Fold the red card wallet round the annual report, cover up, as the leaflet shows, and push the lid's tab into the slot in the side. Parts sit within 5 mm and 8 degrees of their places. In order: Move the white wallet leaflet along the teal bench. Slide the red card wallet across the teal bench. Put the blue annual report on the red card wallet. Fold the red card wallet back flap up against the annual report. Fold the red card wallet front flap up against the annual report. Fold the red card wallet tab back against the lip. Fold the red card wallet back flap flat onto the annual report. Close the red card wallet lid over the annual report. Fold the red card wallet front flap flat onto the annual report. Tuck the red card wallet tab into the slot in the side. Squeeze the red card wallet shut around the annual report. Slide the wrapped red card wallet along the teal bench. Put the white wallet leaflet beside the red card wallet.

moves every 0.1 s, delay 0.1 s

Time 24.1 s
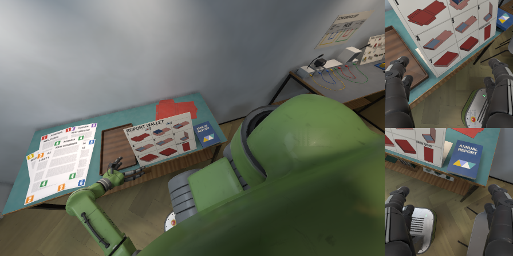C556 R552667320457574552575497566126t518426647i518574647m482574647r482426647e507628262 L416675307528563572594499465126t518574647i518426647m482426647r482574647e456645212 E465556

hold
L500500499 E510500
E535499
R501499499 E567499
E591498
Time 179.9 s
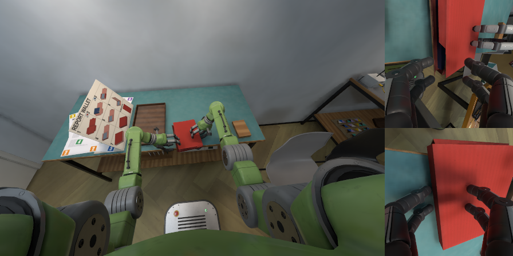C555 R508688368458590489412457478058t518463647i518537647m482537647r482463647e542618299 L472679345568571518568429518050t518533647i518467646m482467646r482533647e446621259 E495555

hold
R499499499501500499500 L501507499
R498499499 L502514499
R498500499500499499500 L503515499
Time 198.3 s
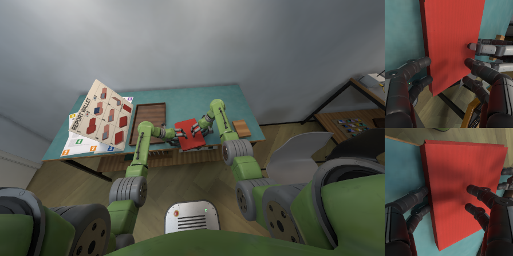C555 R509687370459590486414457472063t518459647i518537647m482537647r482458647e543616303 L482682357566572522568430523055t518533647i518463646m482463646r482533647e447621268 E495555

Rr500508500 Lm500507500
Rt500507500 Li500509500m500508500
Rt500507499r500509499 Li500509500m500509500
Rt500508499r500510499 Li500510500m500509500
R501502498t500508499r500511499 L502501499i500510500m500510499
R504501500t500508500 L499501498i500510500m500510499
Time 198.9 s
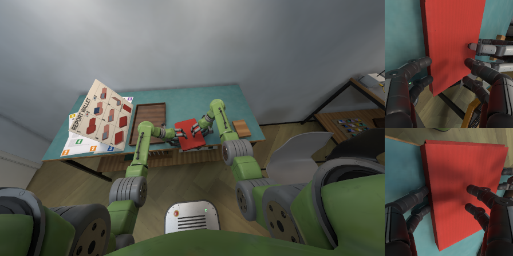C555 R509688370459590486414457472062t518460646i518537647m482537647r482459647e543616303 L482682357566572522568431523053t518533646i518464647m482464647r482533647e447620268 E495555

R506500500t500508500r500510500 L496500498i500509500m500509499
R507497500500499502500 L494497497501501499500e498503499
R509488499504495503500 L494488496505504500500e498502496
R509479498507491504500t500498500r500500499 L495479495509508502500i500499500m500497500e499500493
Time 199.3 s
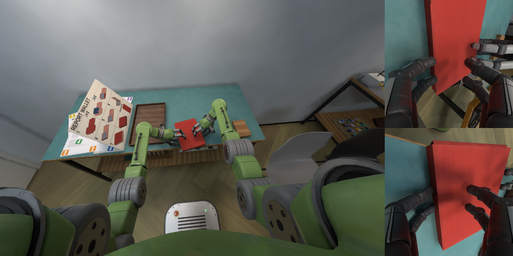C555 R512687370458589486415455471054t518468646i518537647m482537647r482468646e544615303 L480681356567571521568430522045t518533646i518472647m482473646r482533647e446621267 E495555

R506478497509488506500t500495500r500495500 L495480495511510503500i500495500m500494500e499499494
R504482498509486507500t500495500r500493500 L495486495512511503500i500494500e499501496
R503485500509486507500 L495491495512512503500e499502497
R501485501509486507500 L495493496512512503500m500498500e499501497
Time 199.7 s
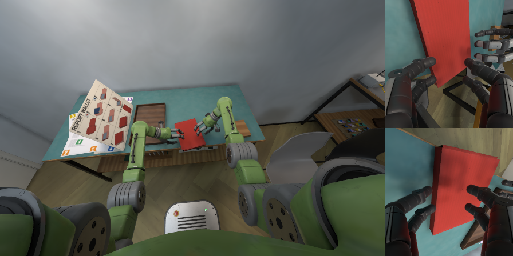C555 R514681370453588489424454455056t518465646i518537647m482537647r482467646e546616300 L478676355567571523572430505047t518533646i518471647m482470646r482533647e446622264 E495555

R500486500509487507500t500499500 L495493496512512503500
R501487500509487507500t500497500i500502500m500503500r500497500 L495493495512512503500t500503500i500497500m500497500r500502500
R501489498509486508500t500491501i500508500m500508500r500491501 L495494495513512503500t500508500i500491500m500491500r500508500
R499492497509486508500t500487500i500513500m500513500r500486500 L495495496513512503500t500514500i500486500m500486501r500513500
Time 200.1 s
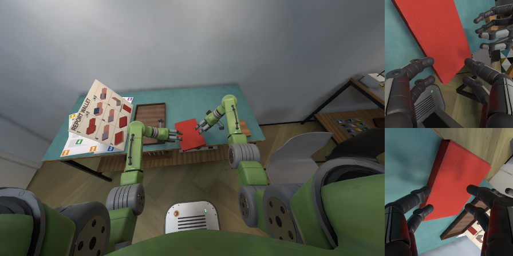C555 R515674370445583491442455432059t518463646i518538647m482537647r482463646e548616298 L475672353568569524573437476050t518533646i518467647m482467646r482534647e446622261 E495555

R499495495509486507500t500484500i500517500m500517500r500483500 L495495496512512503500t500516500i500483500m500483500r500517500
R498496495509486507500t500483500i500518500m500518500r500482500 L495496496512512503500t500517500i500482500m500482500r500518500
R498497495509487507500t500484500i500518500m500518500r500482500 L496496497512512503500t500517500i500482500m500482500r500519500
R498497494509487507500t500482500i500518500m500518500r500482500 L496497497512512503500t500515501i500482500m500482500r500518500
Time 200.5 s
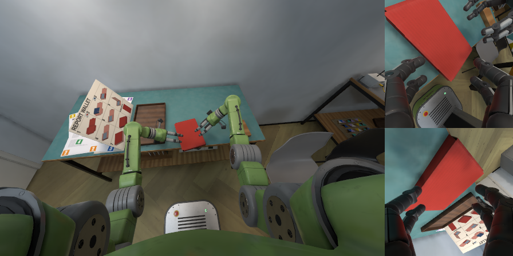C555 R514671369438578489464460416095t518445647i518555647m482555647r482445647e550617298 L473670351569568525569447451086t518551647i518449647m482449647r482551647e445623260 E495555

R498498493509486507500t500489500i500513499m500513499r500487499 L495496497513512503500t500516500i500482499m500483499r500517499
R498497494509486508500t500493500m500507499 L495496496513512503500i500488499m500488499
R498497495509487508500t500496500r500498500 L495497496512512503500t500507500
R498498495509487507500t500498500i500501500 L495496497512511503500t500502499r500502500
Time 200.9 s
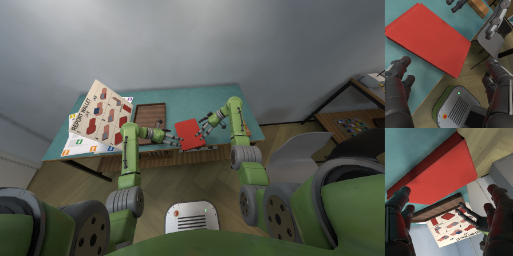C555 R513670367432573487486470406126t518428647i518573647m482573647r482427646e551619298 L471668350570566525561462430126t518572647i518427647m482428646r482572646e445624259 E495555

R497497495509486507500 L495496497512512503500
R497497494509486507500 L495497496512512504500
R498497494509487507500 L495496497513512504500t500501500
R498498494509487507500 L496496497513512503500
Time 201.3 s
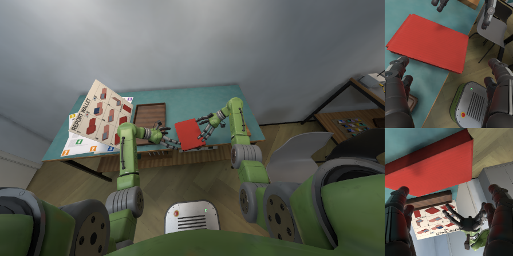C555 R511669365428567482509483402126t518426647i518574646m482573647r482426647e551619299 L469667349571566525548479415126t518573646i518426646m482426646r482574646e444625259 E495555

R498497494509486507500 L495496497512512503500
R498497495509487507500 L495496496511511503500
R498498497506492505500 L497498497507506502500
R499499498 L500499499502502500500
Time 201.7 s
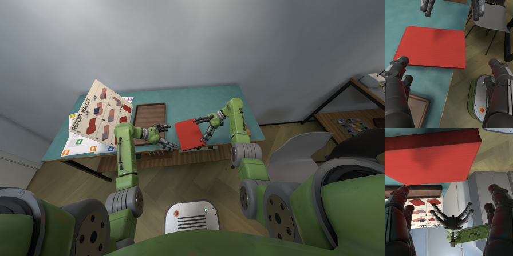C555 R511668362425562476529498404126t518426647i518574647m482573647r482426647e552619301 L467665348572565524533498406126t518575646i518426646m482426646r482574646e444626259 E495555

R500499498500500500500
L500499499500500500500
hold
B508497501
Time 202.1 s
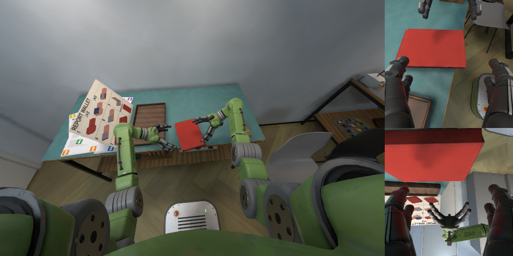C555 R510668362425561475532500405126t518426647i518574647m482573647r482426647e552619301 L467665348573564524531500405126t518575646i518426646m482426646r482574646e444626259 E495555

B520491502
B531486504
B535484504
B532486504
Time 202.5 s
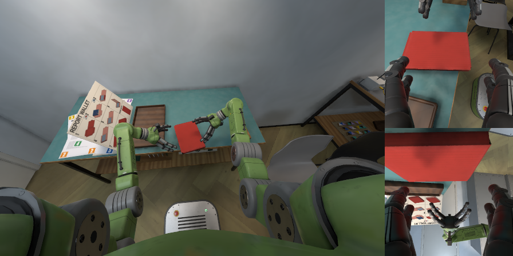C555 R511667364425562476531501405126t518426647i518574647m482573647r482426647e553619304 L467665349573564524531501405126t518575646i518426646m482426646r482574646e445626262 E495555

B522490502
hold
hold
hold
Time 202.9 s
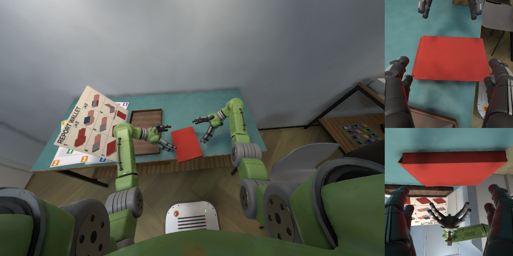C556 R510669360425561475532500405126t518426647i518574647m482573647r482426647e551619296 L466666346572565523531499405126t518575646i518426646m482426646r482574646e443626254 E495555

hold
hold
hold
hold
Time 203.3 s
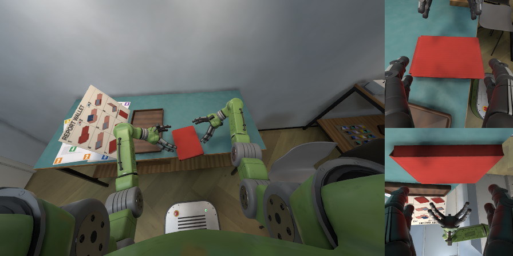C555 R511668363425562475532500405126t518426647i518574647m482573647r482426647e552619303 L467665349573564524531500405126t518575646i518426646m482426646r482574646e444626261 E495555

hold
hold
hold
R500500499 L500501499
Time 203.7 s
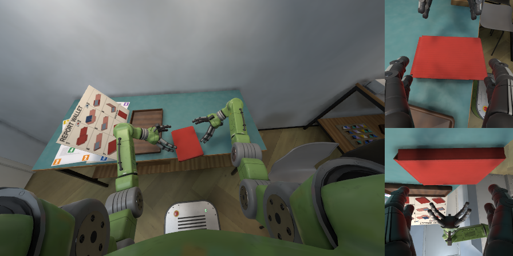C555 R510668362425561475532500405126t518426647i518574647m482573647r482426647e552619300 L467665348573564524531500405126t518575646i518426646m482426646r482574646e444626258 E495555

R500507501e500506502 L500507501e499507502
R500515500e500515501 L500515501e500515502
R500520499e500520501 L500520499e500520501
R500519499e500520501 L500520498e500520501
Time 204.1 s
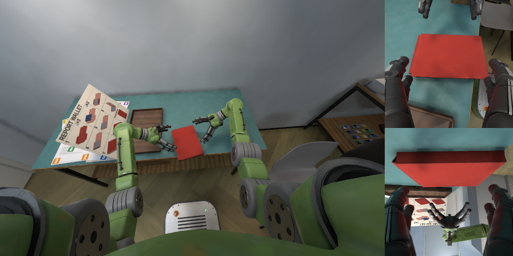C555 R510668362425561475532500405126t518426647i518574647m482573647r482426647e552619301 L467666348573564524531500405126t518575646i518426646m482426646r482574646e444626259 E495555

R500515498e500517501 L500515498e500518501
R500507498e500509501 L500507499e500510502
hold
hold
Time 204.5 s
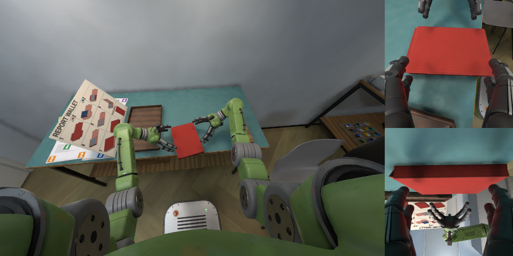C555 R510668362425561475532500405126t518426647i518574647m482573647r482426647e552619301 L467665348573564524531500405126t518575646i518426646m482426646r482574646e444626259 E495555

hold
hold
R503512498500501501500 L502511499500501500500
R506524497 L504521498
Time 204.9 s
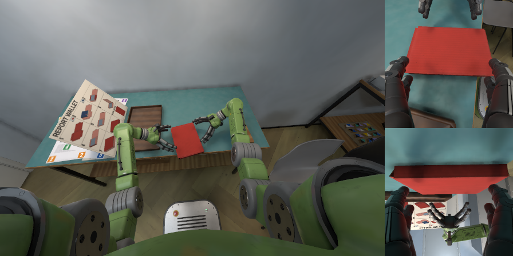C555 R510668362425561475531500405126t518426647i518574647m482573647r482426647e552619301 L467666348573564524531500405126t518575646i518426646m482426646r482574646e444626259 E495555

R504525497499502501500 L505521498500501500500
R500518498 L505515500
R496512497 L505509501
R494507497 L505505500
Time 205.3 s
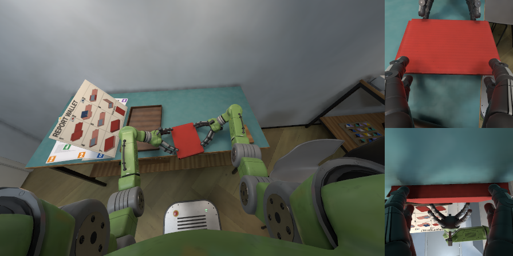C555 R511678361424560476530500405126t518426647i518574647m482573647r482426647e553622301 L469674348573564523530500405126t518575646i518426646m482426646r482574646e444628259 E495555

R494503497 L505502500
R495501497 L505501500
R494501497 L505501501
R493502496 L506501501m500501501
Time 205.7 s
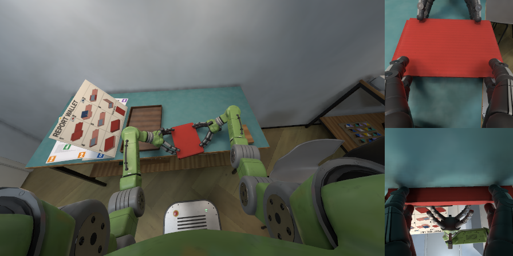C555 R510680361424561476530500405126t518425647i518574646m482573647r482426647e552623301 L471676349573565523530500405126t518575646i518426646m482425646r482575646e444629260 E495555

R491502496t500501499 L507500501r500498501
R490503495 L508500502
R490503495 L508500502m500503501
Ri500498501 Lm500504502r500496502
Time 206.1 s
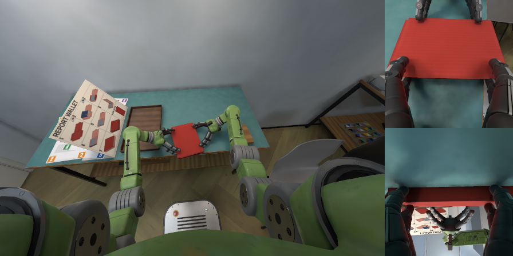C555 R509680361425561477530501405126t520426646i518576646m482573647r482426647e551623300 L471676349572565522530500404126t518575646i518426646m482423646r482577645e445629260 E495555

Ri500497501 Lm500505502r500495502
Rt498501501
Ri500497502 Lm500506502r500494502
Rt498501502i500496502 Lr500494503
L506499501m500507503r500493503
R494502496t497501501 L501499500m500508503
R497501497i500496502 L497499499r500492503
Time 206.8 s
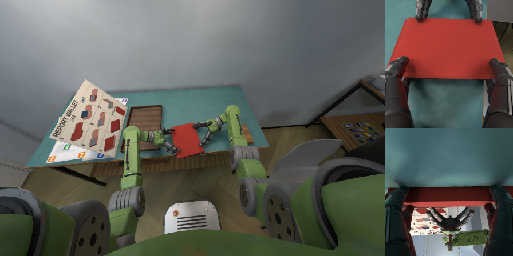C555 R509679361425562477530501405126t519426647i518575646m482573647r482426647e551623300 L471676349572566522530500404126t518575646i518426646m482423645r482577646e444629260 E495555

R500500499i500496502 L494499499m500508503r500492503
R503499499t499502501 L493498498
R503499499 L495496498
Rt501500500i500497501 L498496498m500499500r500501500
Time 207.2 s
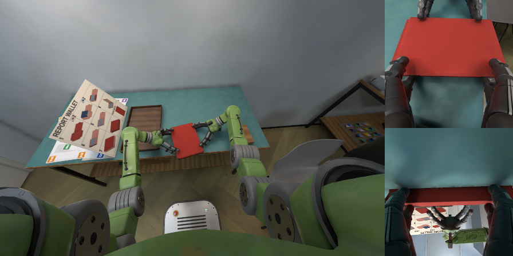C555 R509680361424561476530499404126t517426647i518574647m482573647r482426647e552623301 L470676349573565523530500405126t518575646i518426646m482430648r482570648e444629260 E495555

Rt502499499 Lm500496498r500504498
Lm500495498r500505498
Ri500499500
hold
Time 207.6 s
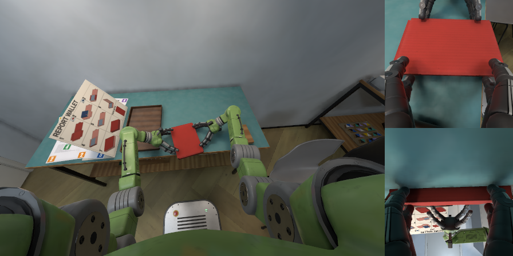C555 R510679361424560476529499404126t518426647i518572648m482573647r482426647e552623301 L469675348573564523530500405126t518574647i518426646m482428647r482572647e444629260 E495555

Ri500500499
R501500499
Ri500501500 L501499500
Ri500501500
hold
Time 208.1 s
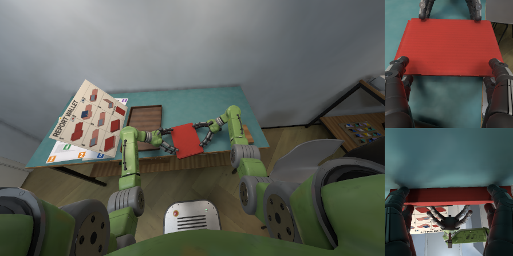C555 R510679361424560476529500404126t518426646i518573647m482573647r482426647e552623301 L469675349573564523530500405126t518575646i518426646m482426647r482574647e444629260 E495555

Ri500501500
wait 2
R498500499 L501500499
R497500498i500501499 L503500499
R496500497t501500500 L504499499
R495500497 L505499500
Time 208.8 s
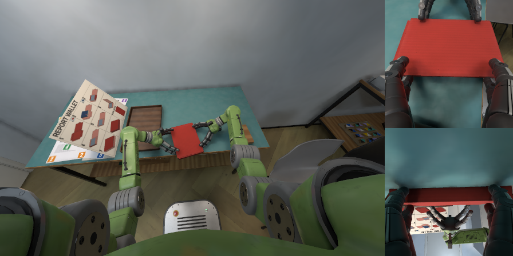C555 R509680361424560476530500404126t518425646i518574646m482573647r482426647e552623301 L470675349573564523530500405126t518575646i518426646m482426646r482574647e444629260 E495555

R494501497 L506499501
R493501497 L507499501
R492502496t500501501i500498501 L508499502
R491502496 L508500502
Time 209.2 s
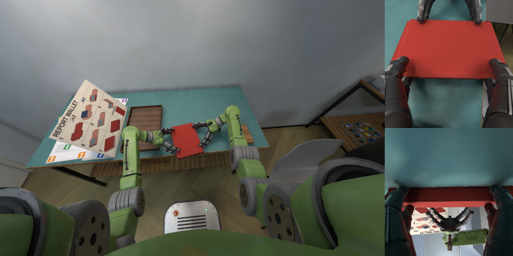C555 R509680361424561477530501405126t519425646i518576645m482573647r482426647e551624300 L471675349572565523530500405126t518575646i518426646m482425646r482576646e444629260 E495555

R490503496499500501500 Lr500498501
R488503496i500497502 Lm500502501r500497501
Rt498501500i500496502
R489504495 Lm500503502r500497502
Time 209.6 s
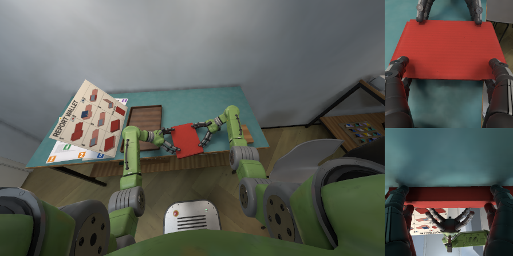C555 R508679361425562477530501405126t520426647i518577645m482573647r482426647e551624300 L471675349572565523530500405126t518575646i518426646m482424646r482576646e444629260 E495555

Rt497501501i500495503 Lr500496502
Ri500494503
Rt497502501i500493503 Lm500504502r500495502
hold
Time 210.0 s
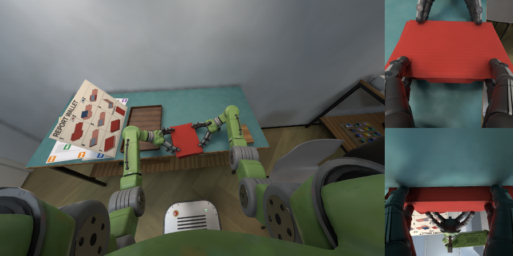C555 R508680361425562477530501404126t520425647i518576646m482573647r482426647e551624300 L471675349572566522530500405126t518575646i518426646m482424646r482576646e444629260 E495555

Rt497502500i500493502 Lr500495502
Ri500492502 L507499502m500505501r500494502
R493503497499502502500t497503501 L509499506501502498500
R496503500499504502500i500491503 L511500510501504498500
R500503502499505502500 L513500514500506498500m500506502r500493503
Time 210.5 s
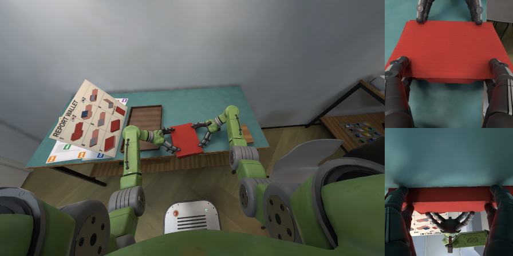C555 R508680361425562478528500404126t519425646i518576645m482574647r482426647e551624300 L471675350572566522529500404126t518575646i518426646m482425646r482576646e444629261 E495555

R502502504499506502500t497504501i500490504 L515499517500507498500r500492503
R504502505500507502500 L516499519501507498500m500507503
R505502506500507502500t498505502i500490504 L517499519501507498500m500508503r500492503
R504502505500506502500 L516499517500507498500m500508503
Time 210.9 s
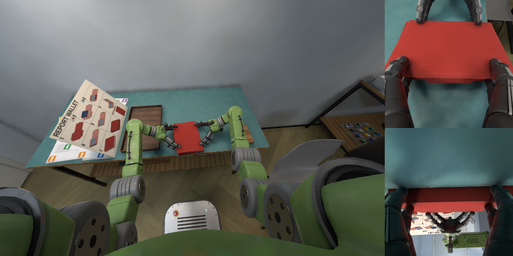C555 R512680364423562485520500402126t518424646i518576645m482574646r482426647e553625298 L474675356574565515520500402126t518575646i518426646m482424645r482576646e443626271 E495555

R503501504500506502500i500489505 L514499515500506498500
R501502503500505502500t498506503 L512500511501505499500m500509504r500491504
R499501502i500488504 L510500508m500509504
R500501500i500488504 L506500503500501501500m500510504
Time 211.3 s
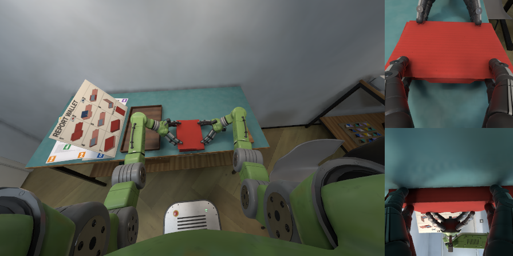C555 R516680367421561491511500401126t518425646i518576646m482574646r482426647e555625297 L477675362575565508511500401126t518575646i518426646m482424645r482576646e443623282 E495555

R501500499t499506502i500488504 L502499500500501503500
R501500498t499507502i500488504 L499498499500501507500r500491503
R501500499501500501500 L497499498499500511500
R501500499t500503501i500492503 L496499498498500514500m500503501r500497500
